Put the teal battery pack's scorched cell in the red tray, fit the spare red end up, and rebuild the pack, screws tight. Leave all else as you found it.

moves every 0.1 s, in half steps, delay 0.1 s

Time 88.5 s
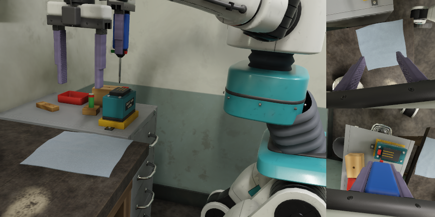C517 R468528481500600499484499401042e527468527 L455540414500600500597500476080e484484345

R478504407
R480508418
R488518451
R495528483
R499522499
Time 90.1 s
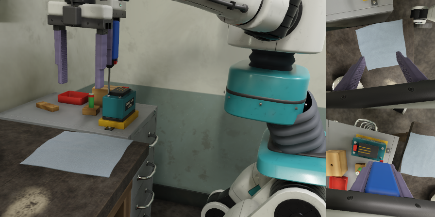C517 R464534463499600500484500401042e522472512 L456540414500600500597500476080e484484345

hold
hold
R499526499
R499524499
R499524499
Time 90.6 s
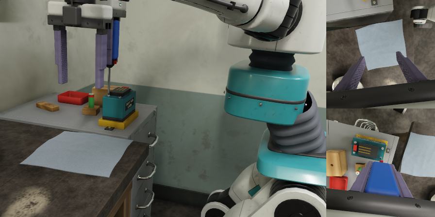C517 R464534463499600500484500401042e522472512 L456540414500600500597500476080e484484345

hold
hold
R499524499
hold
hold
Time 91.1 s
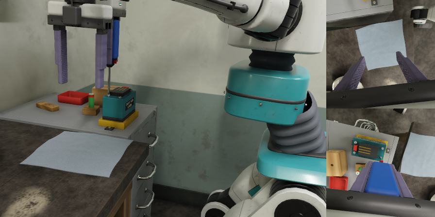C517 R464533463499600500483500401042e522472512 L456540414500600500597500476080e484484345

hold
hold
hold
hold
hold
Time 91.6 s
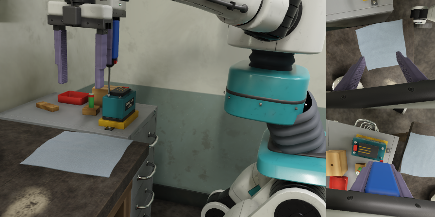C517 R464534463499600500484500401042e522472511 L456540414500600500597500476080e484484345

hold
hold
hold
R499524499
hold
